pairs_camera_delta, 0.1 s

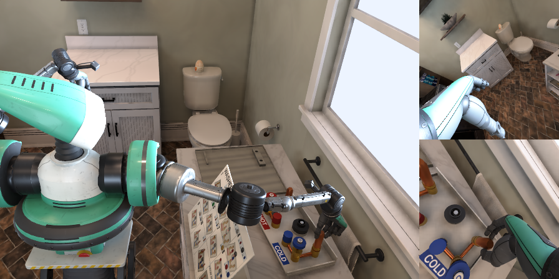R 403 344 1236, -31 87 39, 80 2 60, 30, tips 15 24 124, 24 69 126, 7 69 125, -10 40 63, -22 40 56. L -501 -169 1364, -4 83 56, 6 56 -83, 96, tips 15 12 123, 21 -106 124, 4 -106 125, -13 -107 122, -28 -104 102. Base. Camera 1884, 4 -83 -56

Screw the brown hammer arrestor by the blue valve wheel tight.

R: position x=+0 y=+0 z=+1 rotation rx=+1.2 ry=-22.4 rz=-15.1 grip=-1 thumb thumb_x=+0 thumb_y=+0 thumb_z=+0 index index_x=-1 index_y=+0 index_z=+0 middle middle_x=+0 middle_y=+0 middle_z=+0 ring ring_x=+0 ring_y=+0 ring_z=+2 little little_x=+1 little_y=+0 little_z=+2 | L: position x=+0 y=+0 z=+0 | base forward=+0 left=+0 turn_left=+0.0
